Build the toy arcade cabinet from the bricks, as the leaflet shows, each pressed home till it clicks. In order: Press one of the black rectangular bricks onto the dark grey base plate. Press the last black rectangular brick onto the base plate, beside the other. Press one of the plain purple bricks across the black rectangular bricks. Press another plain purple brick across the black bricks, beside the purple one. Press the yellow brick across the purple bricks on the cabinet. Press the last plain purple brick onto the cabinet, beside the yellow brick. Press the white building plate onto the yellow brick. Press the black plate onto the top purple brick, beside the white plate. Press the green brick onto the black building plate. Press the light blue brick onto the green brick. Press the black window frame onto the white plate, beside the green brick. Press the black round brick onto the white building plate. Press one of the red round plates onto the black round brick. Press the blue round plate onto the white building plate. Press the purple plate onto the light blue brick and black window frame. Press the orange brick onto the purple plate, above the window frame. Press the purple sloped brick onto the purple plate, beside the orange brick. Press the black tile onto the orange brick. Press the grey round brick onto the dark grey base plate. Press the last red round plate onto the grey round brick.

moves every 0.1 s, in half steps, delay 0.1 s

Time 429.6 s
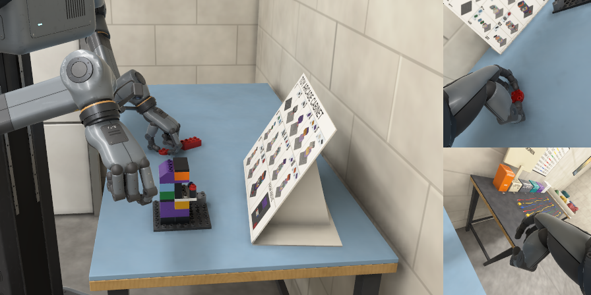C523 R466607441501600501559500419007t517529607i525563609m506543574r487540567e365587471 L462656601500600500404500527014t517475608i526434609m506456568r487459560e397562673

hold
L502498500m500500497r500499498
L508478496
L518454488
L541446473m500499499r500499499
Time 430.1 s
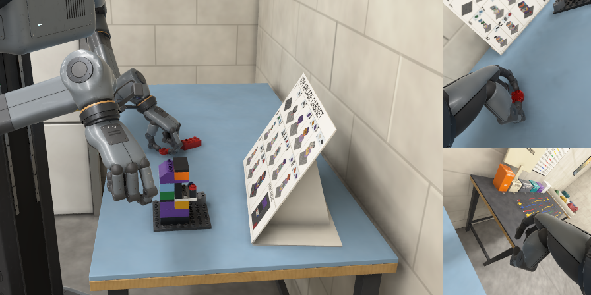C523 R466607441501600501559500419007t517529607i525563609m506543574r487540567e365587471 L463652600500600500404500527014t517475608i526434609m506456564r487458557e399561674

L563448458e560522498
L575458446500500500500e572540488
L574468438e571552474
L570474432e569556462
L566478426500504500500e571554452
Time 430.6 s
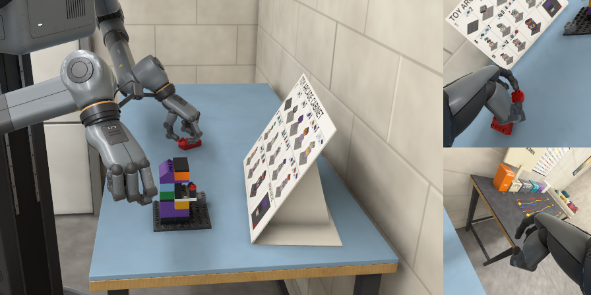C523 R466607441500600501559500419007t517529607i525563609m506543574r487540567e365586471 L481641587500600500404500526014t517475608i526434609m506455564r486457556e417572669

L558484418498512500500e575548450
L550488413498522500500
L539490407500532500500
L525494403500538500500
R500500500 L513498400498542500500
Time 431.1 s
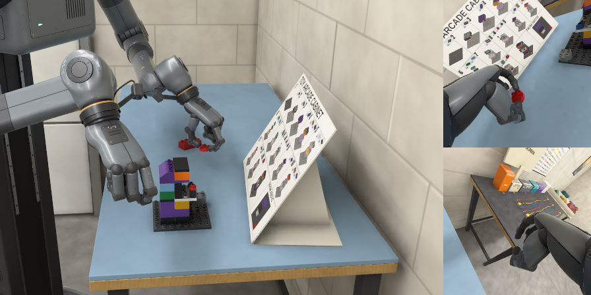C523 R466607441500600501559500419007t517529607i525563609m506543574r487540567e365587471 L494637562500600500411500545014t517475608i526434609m506455564r486457556e438582655

L503502400498544500500
L495508402498544500500
L489512406498546500500
L486514416498544500500e557494452
L486516430498540502500
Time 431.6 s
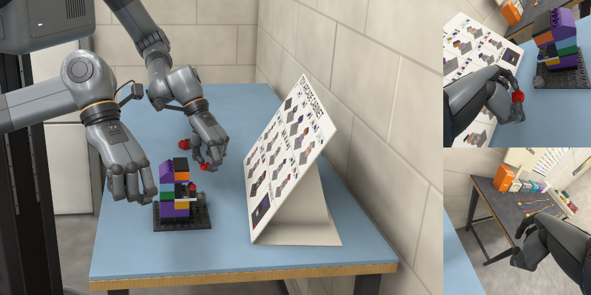C523 R466607441501600501559500419007t517529607i525563609m506543574r487540567e365587471 L494639535500600500438500578014t517475608i526434609m506455564r486457556e455583640

L489518448498532502500
L491520460498528500500
L495518476498520500500
L500514488498512500500
L500510496498506500500
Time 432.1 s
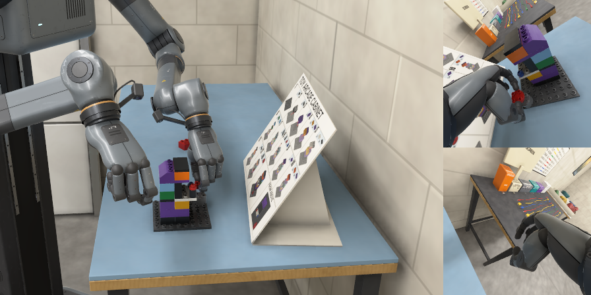C523 R466607441501600501559500419007t517529607i525563609m506543574r487540567e365587471 L492644524499600499460500592014t517475608i526434609m506455564r486457556e462581633

hold
hold
hold
hold
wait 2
L498506500502502508500
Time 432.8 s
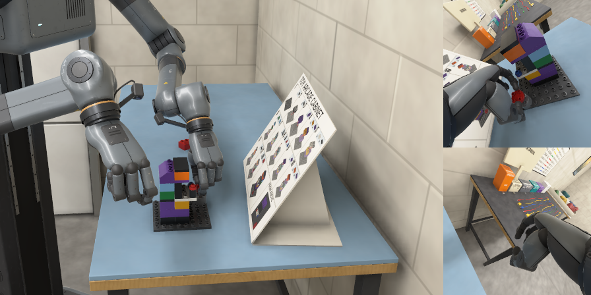C523 R466607441501600501559500419007t517529607i525563609m506543574r487540567e365587471 L492645523499600499461501592014t517475608i526434609m506455564r486457556e462581633

L498512502504502514500
L500510502504502510500
L500508500
L498508500
L498508500
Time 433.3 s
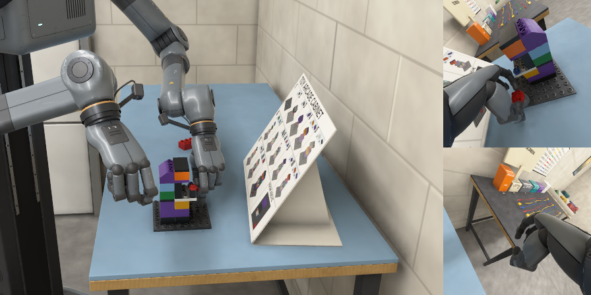C523 R466607441500600501559500419007t517529607i525563609m506543574r487540567e365587471 L491647524493600501463496593014t517475608i526434609m506455564r486457556e464580631

L498506500
L500506500
hold
hold
L498504502
L498502504
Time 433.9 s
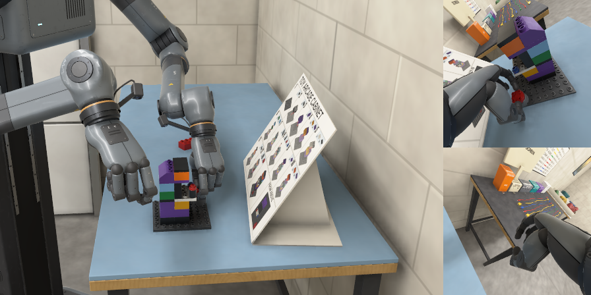C523 R466607441501600501559500419007t517529607i525563609m506543574r487540567e365587471 L491648524493600501463496593014t517475608i526434609m506455564r486457556e464580631

L498502502
L498502500
L500502498
L502502498
L502502500
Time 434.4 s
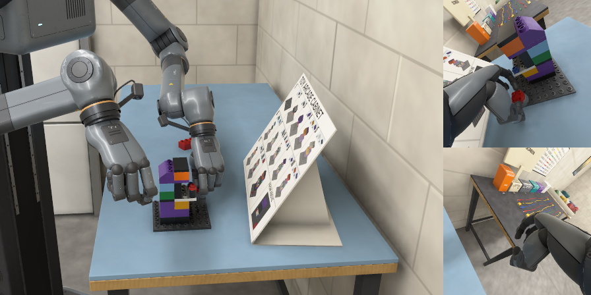C523 R466607441501600501559500419007t517529607i525563609m506543574r487540567e365587471 L491648524493600501463496593014t517475608i526434609m506455564r486457556e464580631

L502502502
hold
L500504502
L500508502
L500512500
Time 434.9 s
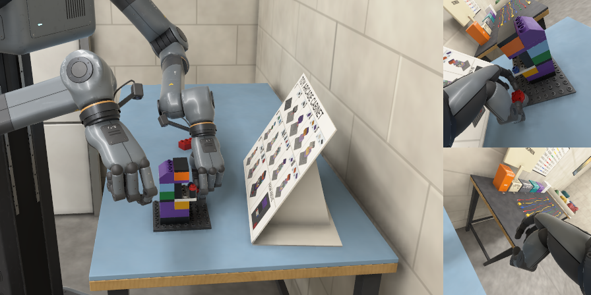C523 R466607441501600501559500419007t517529607i525563609m506543574r487540567e365587471 L491648524493600501463497593014t517475608i526434609m506455564r486457556e464580631

L500516500502500502500
L500518500
L500518502
L500520502
R502502498 L500520500
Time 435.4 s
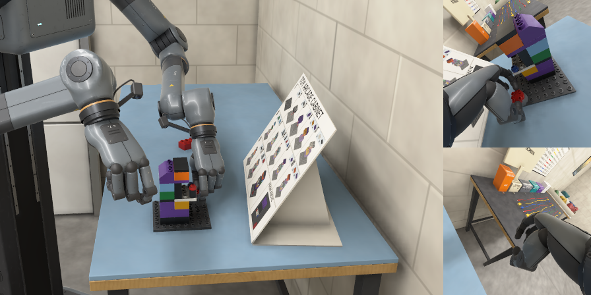C523 R466607441501600500559500419007t517529607i525563609m506543574r487540567e366587471 L491649524492600501463496593014t517475607i526434609m506455564r486457556e464581631

hold
hold
L500508500t501497500i500504499
L500502500t500500501i500501500
L500500500502500500500t500501500i500499500
Lt500502500i500498500
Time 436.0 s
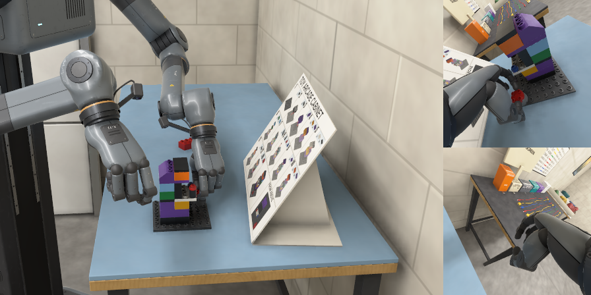C523 R466608441500600501559500419007t517529607i525563609m506543574r487540567e365587471 L491649524492600502463495593015t517475607i526434609m506455564r486457556e464581631

Lt500503500i500497500
L500496502t500504500i500497500
L504474506t500508501i501491500m500501504r500501504
L510448512500500496500i501491500m500500506r500501505
L525430529m500500506r500501505
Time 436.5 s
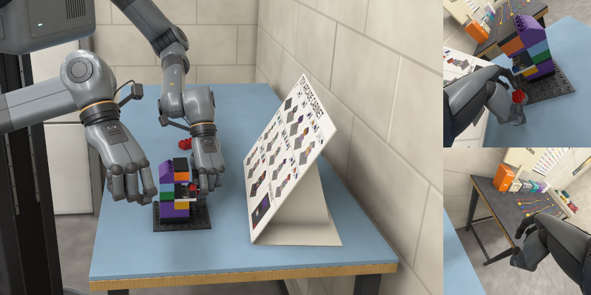C523 R466607441501600501559500419007t517529607i525563609m506543574r487540567e365587471 L492645525493600502463495593025t517482608i526426609m506456566r487458558e465579633

L537422547498500496500m500500506r500501505
L546424557498500496500m500500505r500501505
L550430559500500496500m500500504r500501504
L548442555m500500502
L541456551500500498500e511448542
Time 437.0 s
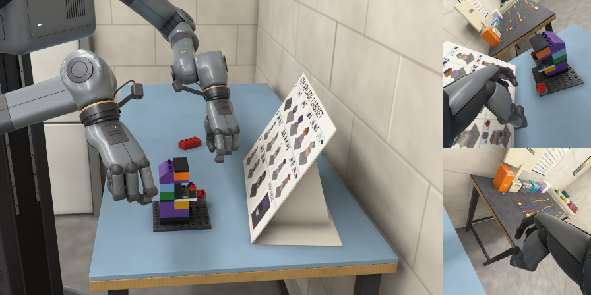C523 R466607441501600501559500419007t517529607i525563609m506543574r487540567e365587471 L503625538497600501463498593030t517485608i527422609m506456574r487460566e469566647

R500500500 L535468543500500496500
L529478535500500496500
L519490527
L514496518
L508498508
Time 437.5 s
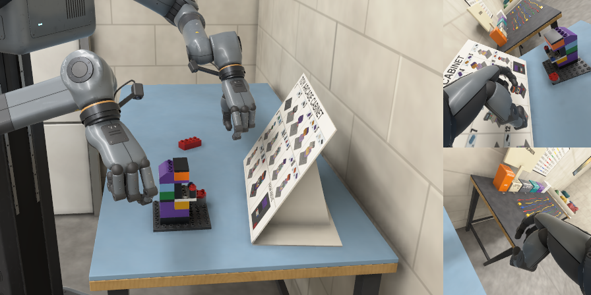C523 R466607441501600501559500419007t517529607i525563609m506543574r487540567e365587471 L511618548500600500462499593030t517485608i527422609m506456574r487460566e470558654

L502500502
hold
hold
hold
hold
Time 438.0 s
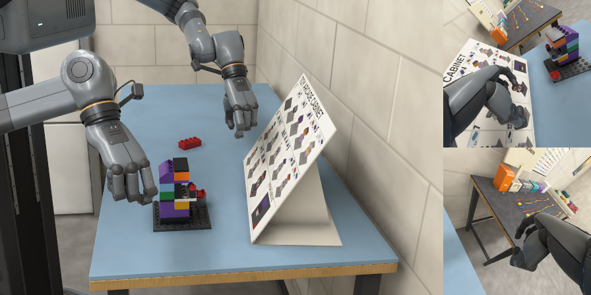C523 R466607441501600501559500419007t517529607i525563609m506543574r487540567e365587471 L512618549499600501462499593030t517485608i527422609m506456574r487460566e470558654

hold
hold
hold
hold
hold
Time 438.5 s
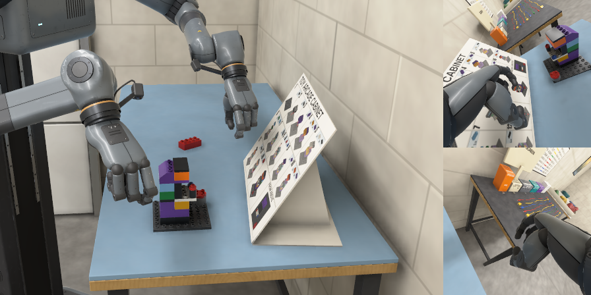C523 R466607441501600501559500419007t517529607i525563609m506543574r487540567e365587471 L512618549499600501462499593030t517485608i527422609m506456574r487460566e470558654

done
